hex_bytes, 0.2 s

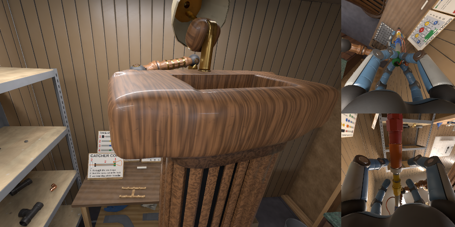R 177 776 1171, -93 0 -37, 26 -71 -66, 78, tips 0 -49 179, 49 0 179, 0 49 179, -49 0 179. L 166 366 1168, 0 100 0, -100 0 8, 22, tips 0 17 178, 19 5 178, -2 -25 179, -21 -2 177. Base. Camera 1127, 2 39 92, 100 -5 0

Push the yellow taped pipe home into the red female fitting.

800800800800800800993800800800800800800800800800800800800800800800800800800F75800800800800800800800800800800800800800800800
